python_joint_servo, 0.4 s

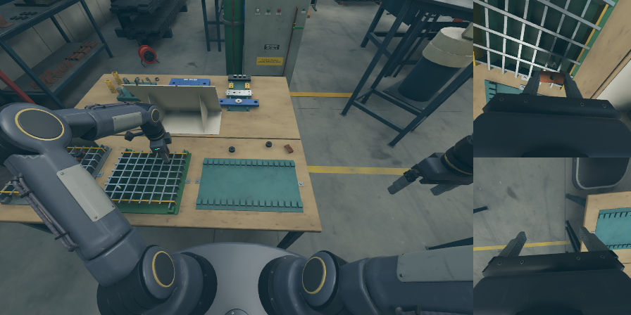R joints 21 -1 -19 98 -17 71 -36, 294 -488 259, 0 0 -100, 0 100 0, 110. L joints 23 38 18 87 -37 58 -64, 517 316 101, 1 0 -100, 97 26 1, 47. Torso joints 522. Base. Camera 46 2 723, 60 2 -80, 3 -100 0
right.servo_j([0.371, -0.018, -0.324, 1.713, -0.288, 1.231, -0.629])
right.gripper.move(0.110)
left.servo_j([0.403, 0.671, 0.312, 1.521, -0.644, 1.007, -1.113])
left.gripper.move(0.047)
torso.move(0.522)
base.move(0.000, 0.000, 0.000)

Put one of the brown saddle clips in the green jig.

right.servo_j([0.371, -0.018, -0.324, 1.713, -0.289, 1.230, -0.628])
left.servo_j([0.639, 0.536, 0.333, 1.646, -0.622, 0.949, -1.451])
left.gripper.move(0.037)
